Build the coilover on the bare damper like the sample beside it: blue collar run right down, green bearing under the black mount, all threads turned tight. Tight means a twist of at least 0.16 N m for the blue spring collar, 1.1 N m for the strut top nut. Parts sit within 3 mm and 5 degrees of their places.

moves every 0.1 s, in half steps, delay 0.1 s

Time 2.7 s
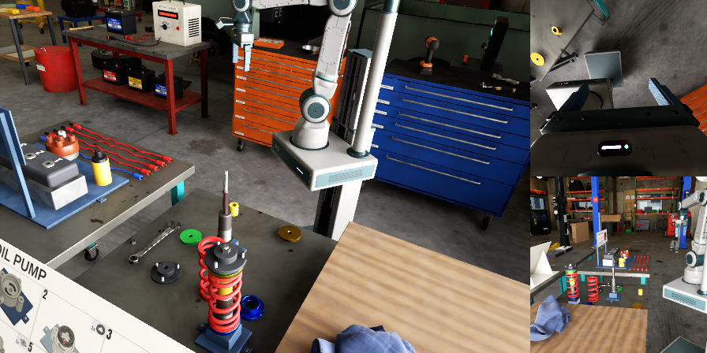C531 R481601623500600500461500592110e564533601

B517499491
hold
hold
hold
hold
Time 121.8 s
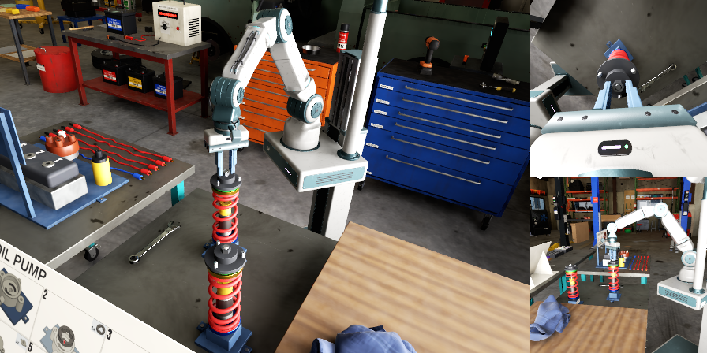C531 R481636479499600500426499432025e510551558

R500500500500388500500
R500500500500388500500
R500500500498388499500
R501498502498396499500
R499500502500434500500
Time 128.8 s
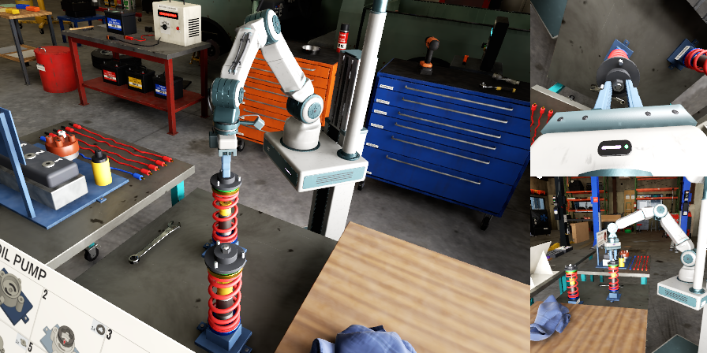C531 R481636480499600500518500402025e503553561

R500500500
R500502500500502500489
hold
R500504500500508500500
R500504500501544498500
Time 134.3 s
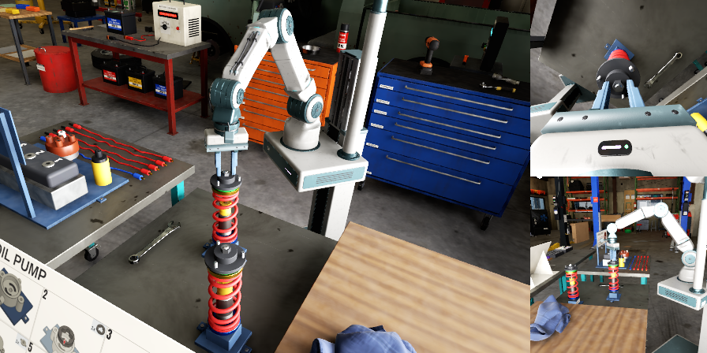C531 R481637479500600500410500457025e511550557

R499498502498390499500
R499498502500388500500
R500500500500388500500
R500500500500388500500
R500500500498396499500
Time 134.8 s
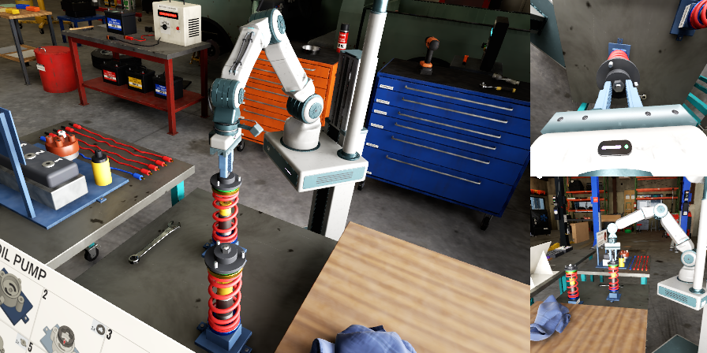C531 R481637480500600500488500401025e505553560

R500500500498434499500
hold
R500500500499496502500
R500500500
hold
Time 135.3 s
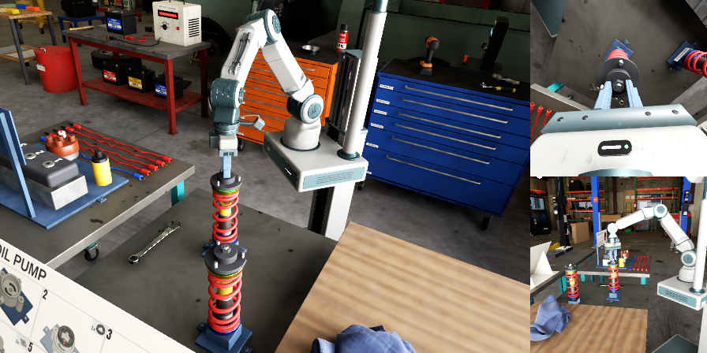C531 R481637480500600500518500402025e503553561

R500500500500502500490
hold
R500502500501508498500
R500502500501544498500
R500502500500584500495
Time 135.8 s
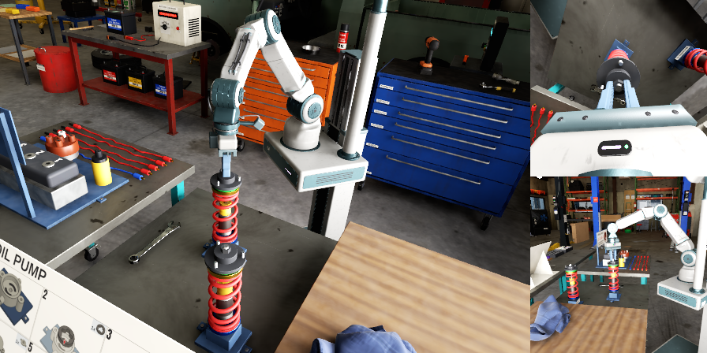C531 R481637480500600500505500400018e503553561

R500502500502606501500
R500502500502610501500
R500502500502610501500
R500502500502610499500
R500502500501610498500
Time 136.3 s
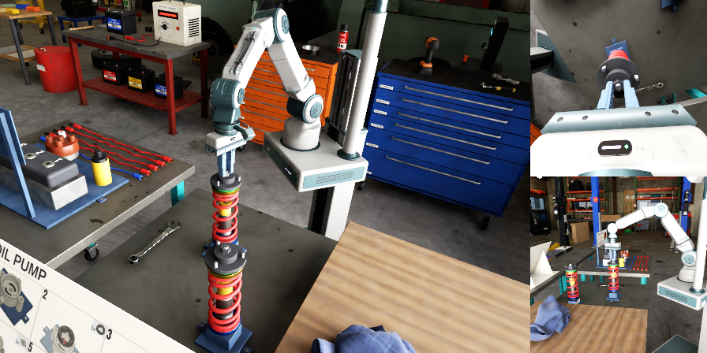C531 R481637480500600500420500440018e510551558

R500502500500610500500
R500502500502610501500
R501502498502610499500
R499502498501610498500
R498502499500610500500
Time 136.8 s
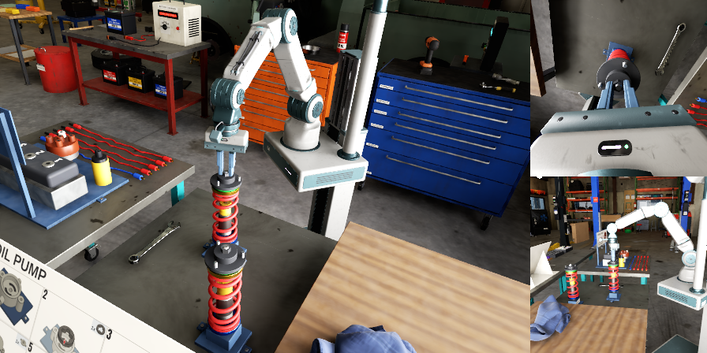C531 R481637480500600500406500535018e516550555

R498502499500612500500
R498502499501612498500
R498502499501610498500
R498502499502610501500
R498502499502610501500
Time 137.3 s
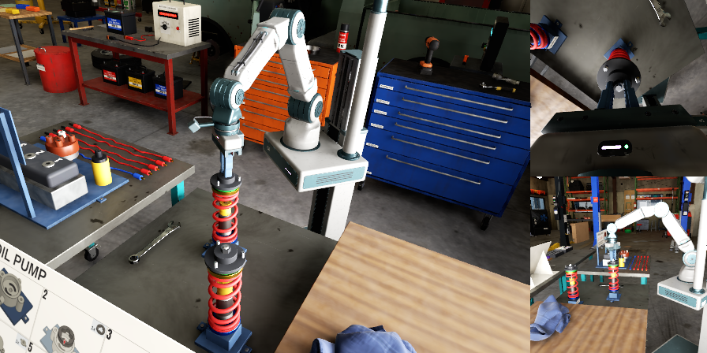C531 R481637480500600500489500599018e521549552

R498502499500610500500
R498502499500610500500
R498502499500604500500
R498500499500566500500
hold
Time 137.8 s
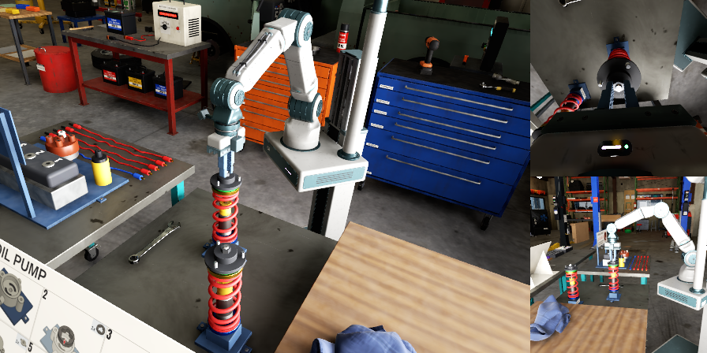C531 R481637480500600500561500579018e526549549

R498500499500506500500
hold
hold
R498500499500502500514
R498498499
R500496500
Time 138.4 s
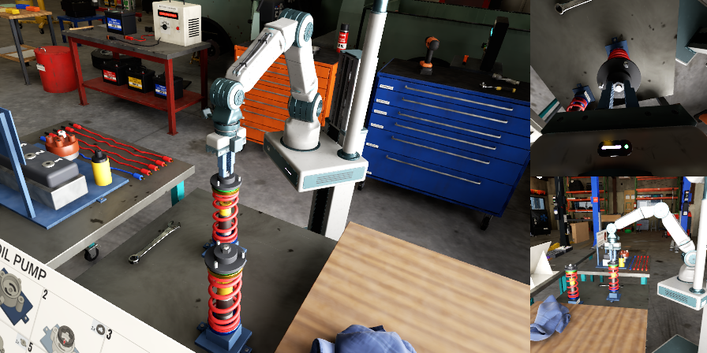C531 R481637480500600500563500578032e526549549

R500492500
R495484503
R484476506500498500500
R467482513500484500500
R451498519500466500500
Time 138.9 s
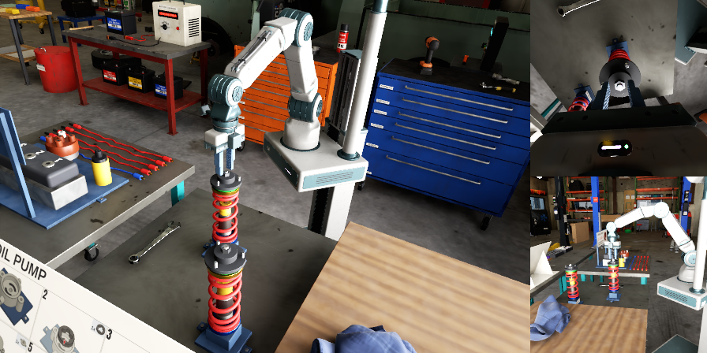C531 R479633480500600500562500579032e525549550

R434520524500454500500
R422538529500450500500
R420558530500452500500
R423572527498456499506
R437574523500458500500
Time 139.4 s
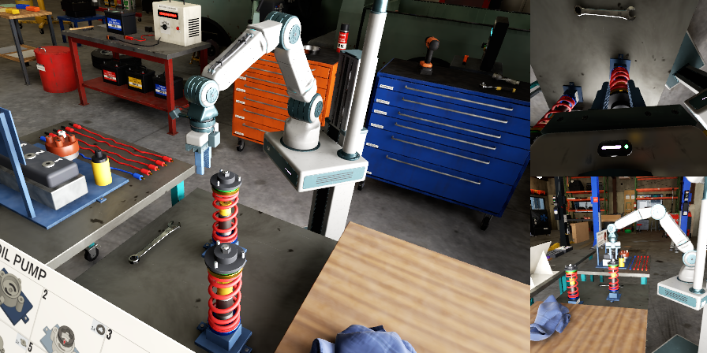C531 R461642487500600500525500597032e512554550

R448570520499458502500
R460566515499454502500
R462564514500450500500
R463566512500448500500
R462572514498448499500
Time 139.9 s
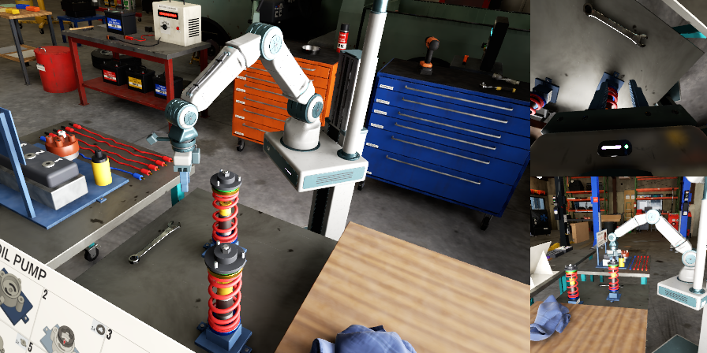C531 R447662492500600500479500598038e500563548

R462576514498448501500
R462580516499448502500
R462584514499448502500
R462588514500448500500
R460592515500448500500
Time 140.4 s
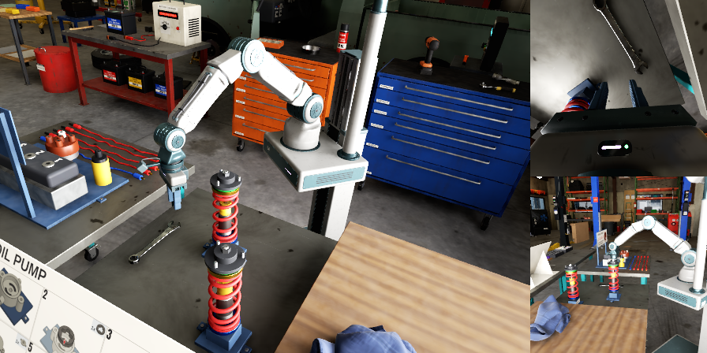C531 R438682495500600500440500580038e487576548

R460590515500448500500
R465582512498452499500
R471570512498460501500
R483542507499476502500
R493514502
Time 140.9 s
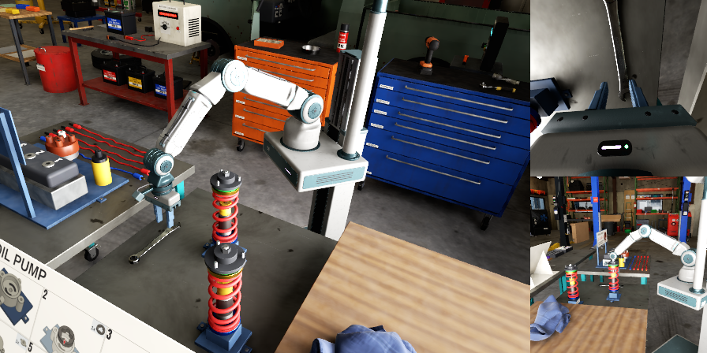C531 R429703499500600500413500549038e477591549

hold
hold
hold
hold
R500520500
R498540501500498500500
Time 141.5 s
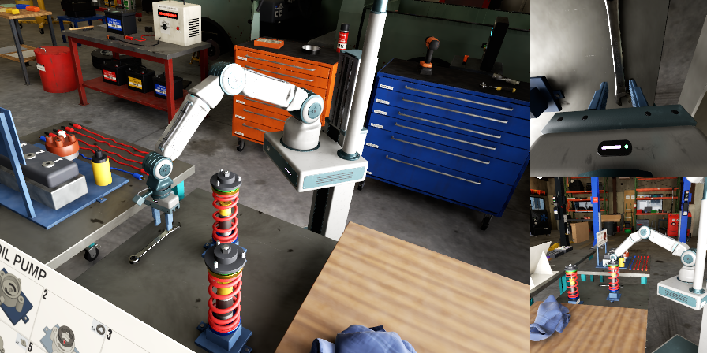C531 R429703499500600500412500548038e476591549

R496550501
R496542501
R500528500
R500514500
R500504500
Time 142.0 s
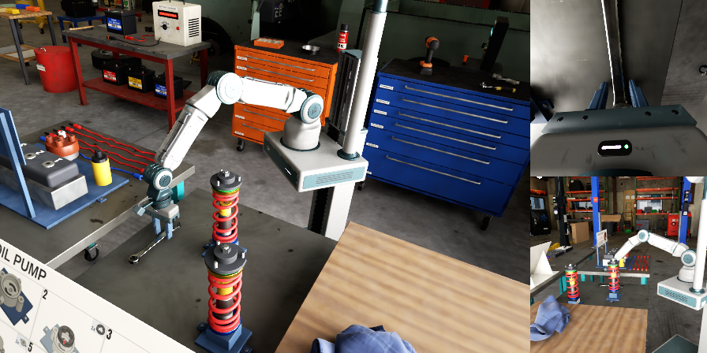C531 R428714499500600500412500547038e475598547

hold
hold
R500502500500500500462
hold
hold
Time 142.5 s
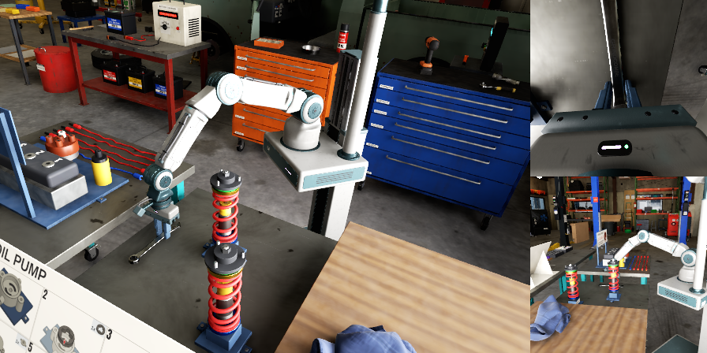C531 R428714499500600500412499547020e475598547

hold
R502502501
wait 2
R506474495
R510444488
R516414475
R525402466498498499500
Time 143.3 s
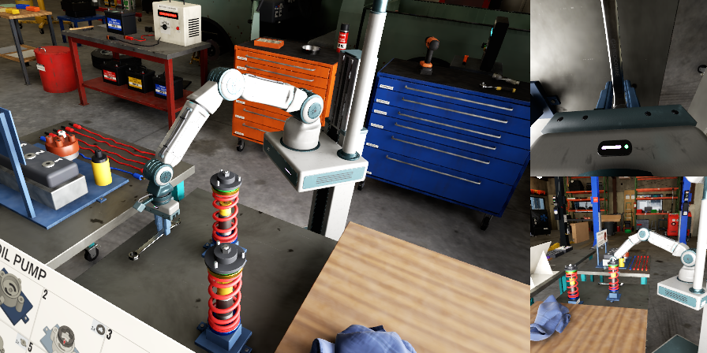C531 R430704497500600500412500547020e477592547

R528396456
R530396455500496500500
R530398455
R530400455500498500500
R530400455500498500500
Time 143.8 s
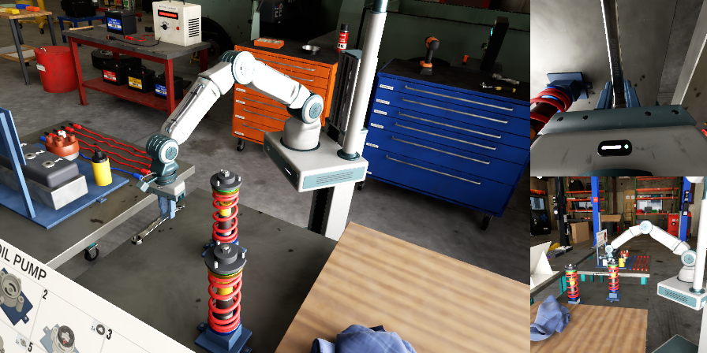C531 R438677485500600500411500545020e487578546

R530400455
R530398455500496500500
R532398455
R532400455
R534402456500498500500
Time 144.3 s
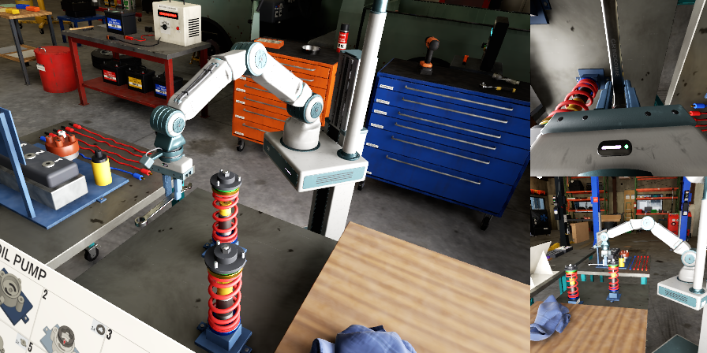C531 R446651473500600500410500543020e495572543

R537404455500496500500
R541404454498496499500
R549410454498496499500
R554420458500496500500
R558448467
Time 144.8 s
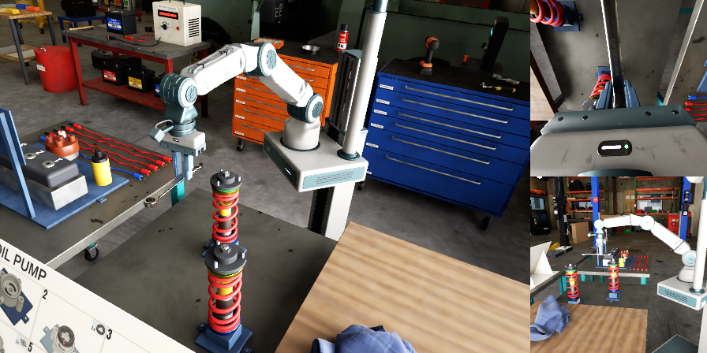C531 R459626460500600500408500540020e502572537

R559478478
R564512488500498500500
R568536496
R554550500
R535548500
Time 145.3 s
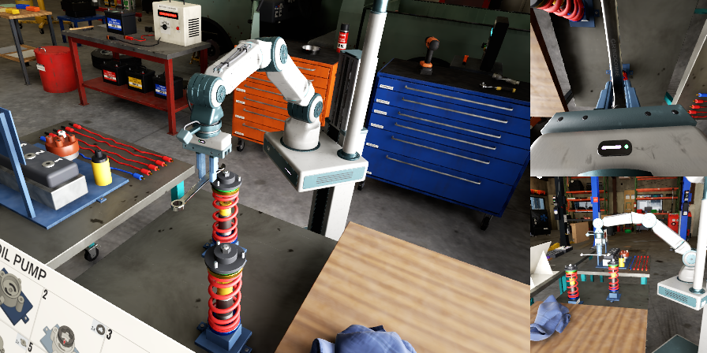C531 R474631458500600500408499539020e509566538

R515530500
hold
R499498502498500499500
hold
hold
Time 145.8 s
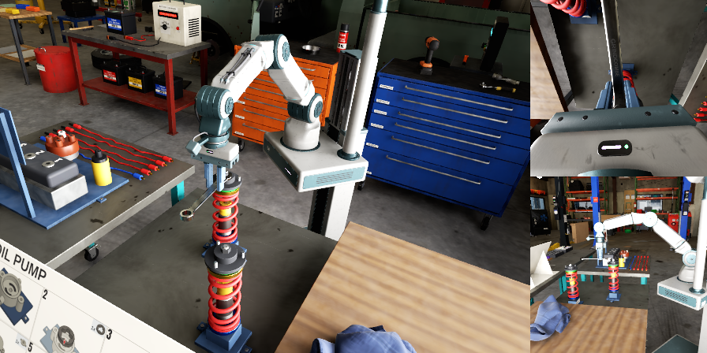C531 R476635458500600500408500539020e509565538

hold
hold
R498508506
R497516511
R498512520500502500500
R501502525
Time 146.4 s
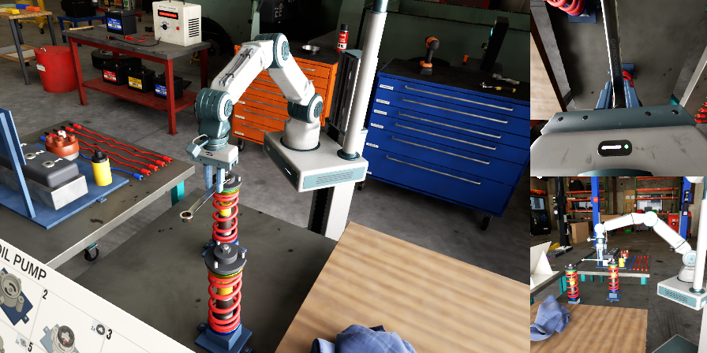C531 R475637460500600499408500539020e509564540

R503496530
R502496528
R499498518500506500500
R493500508500512500500
R489500507502518501500
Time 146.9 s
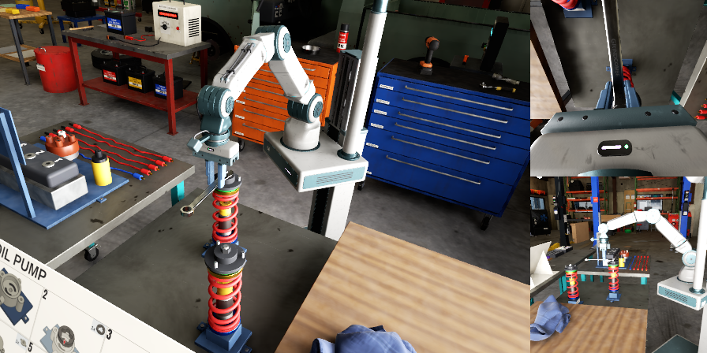C531 R475637465500600499409500542020e510560544

R487498509502524501500
R484498510500528500500
R484500510500530500500
R484500512502532501500
R484500512502532499500
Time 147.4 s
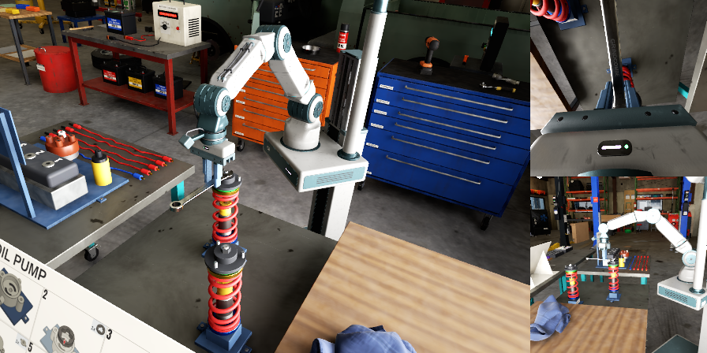C531 R473637466500600499421500561021e510560544

R483500516502534499500
R483500516502534501500
R485500516502530501500
R487500515502526501500
R488500513502522501500
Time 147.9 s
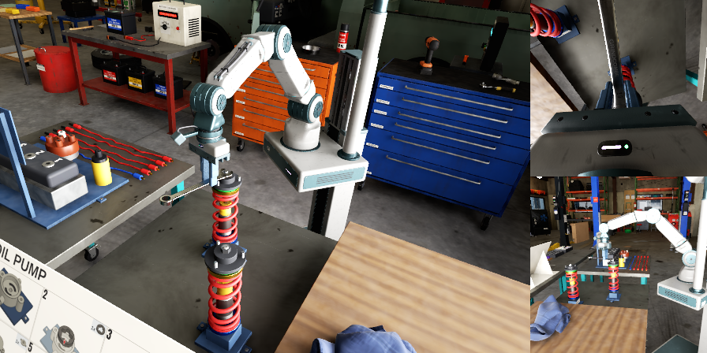C531 R471637468500600499431501573021e510559545

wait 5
R493500508
hold
hold
R496500507502504501500
R499500504502498501500
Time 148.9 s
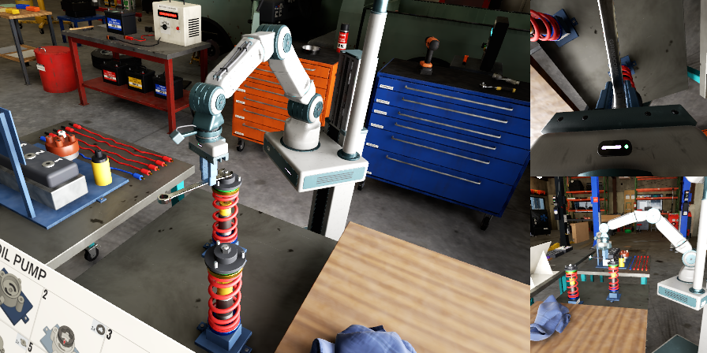C531 R470637468500600499433501574021e510559545

R502500501502494501500
R504500495502490501500
R496500480
R486496462500496500500
R483484459
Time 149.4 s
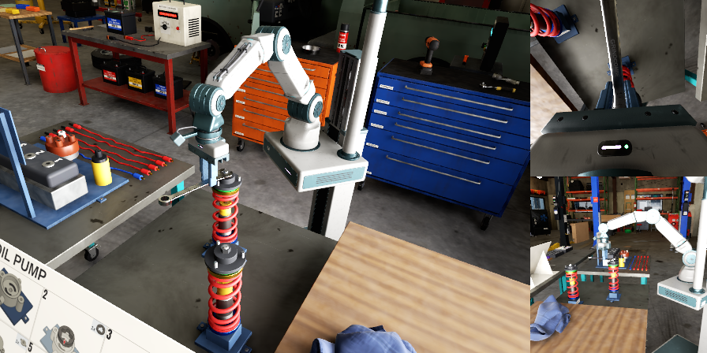C531 R470637465500600500429500570020e509563541

R482476470
R472480488498498501500
R453496505499496502500
R429514520500494500500
R413532532500492500500
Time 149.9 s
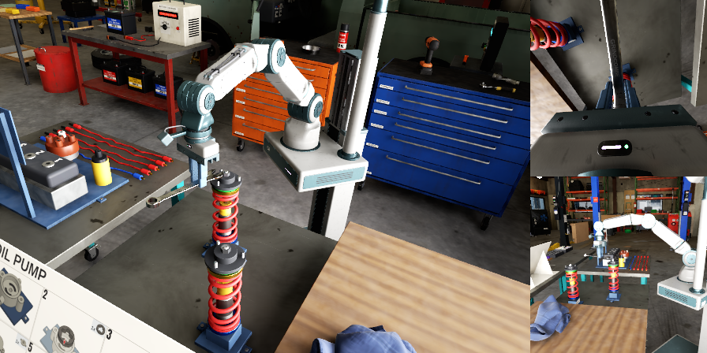C531 R462634461500600500427500568020e504570537

R408550541498492499500
R417562546500492500500
R433574549500492500500
R448580549499490502500
R457588552499490502500
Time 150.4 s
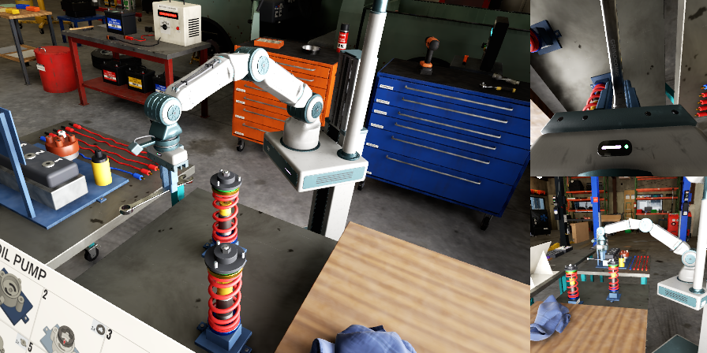C531 R441650472501600500422501563020e492576541

R466590550499490502500
R472594550500490500500
R477596549500490500500
R481598551500490500500
R483596549499490502500
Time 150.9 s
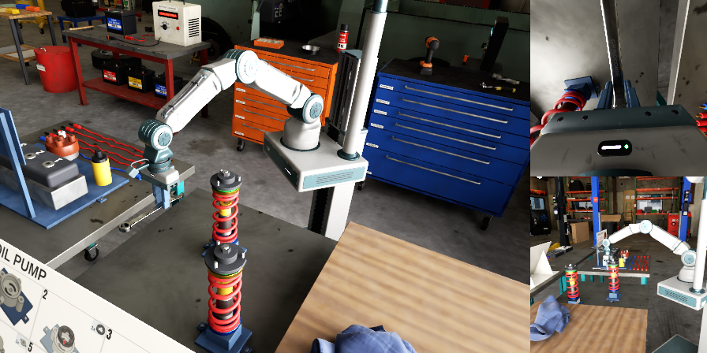C531 R433675485500600500416500555020e485581546

R483596549499490502500
R484596547500492500500
R486590540500494500500
R489578528500494500500
R495564517
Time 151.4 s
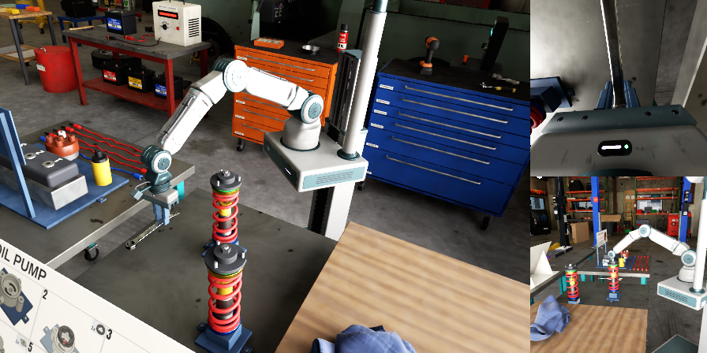C531 R429702497500600500412500548020e477591548

R497554510
R498546506
R499540502
R499524502
R500508500
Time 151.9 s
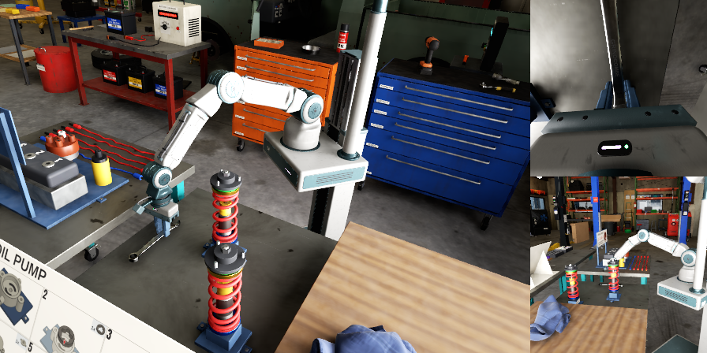C531 R428713499500600500412500547020e475598546

hold
hold
R501498498498500499524
R500496500
R500494500
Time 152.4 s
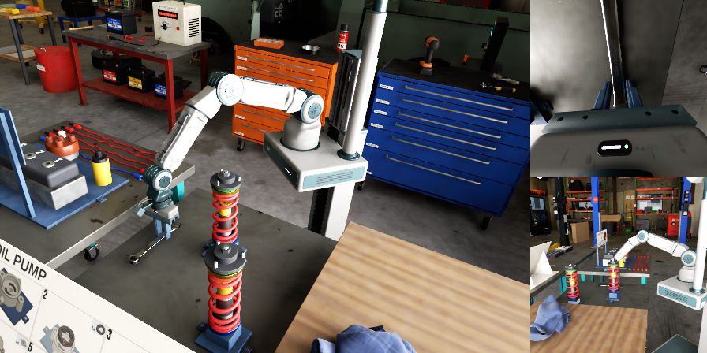C531 R428713499500600500412501547044e475598547

R500490500
R500474500
R499452502
R499428502
R500414500
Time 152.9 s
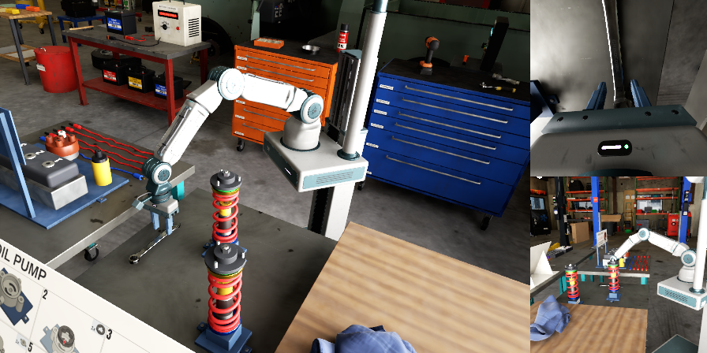C531 R428701499500600499412501547044e477591549

R500406500
R500408500
R500422500
R500440500
R500468500
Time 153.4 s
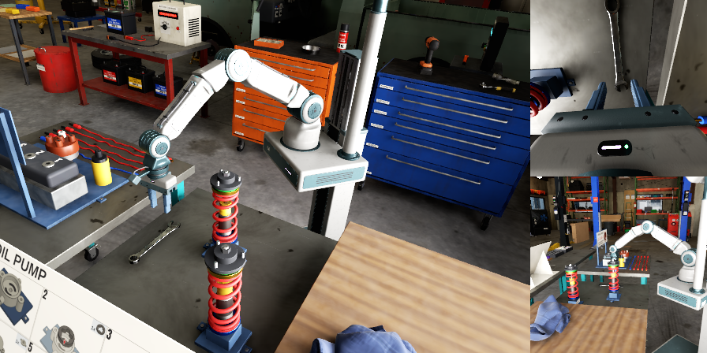C531 R428683499500600500412500547044e481579553

R500488500
hold
hold
hold
hold
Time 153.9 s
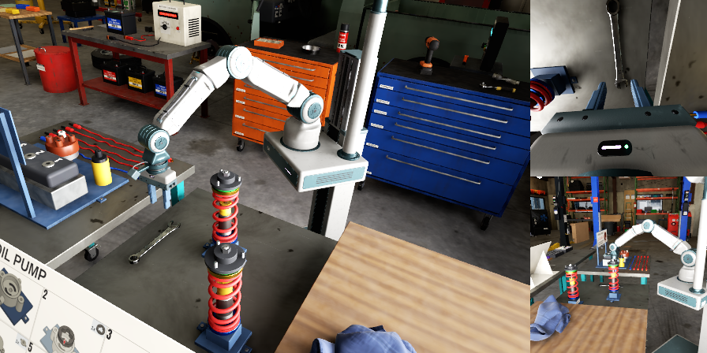C531 R428681499500600500412501547044e482578553

hold
hold
hold
hold
hold
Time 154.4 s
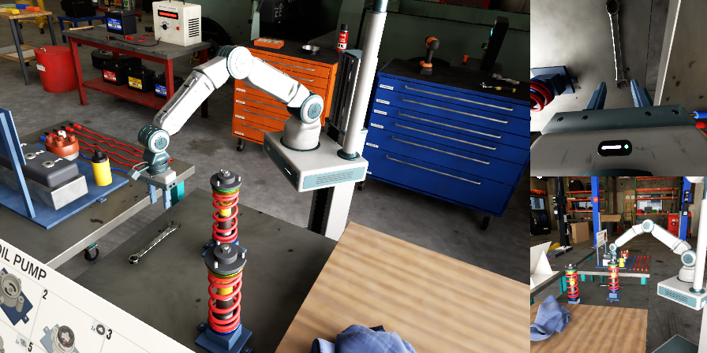C531 R428681499500600500412501547044e481578553

done
